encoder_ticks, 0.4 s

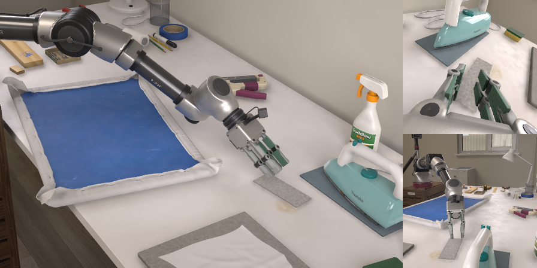R joints 44 79 45 -75 17 -92, 903 -823 50, 33 -72 -61, -91 -42 -1, 31. Camera -109 -1913 998, 50 70 -51, 83 -56 4
2548,2950,2565,1192,2244,1005,31

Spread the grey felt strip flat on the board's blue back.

2564,2915,2656,1004,2229,1194,31
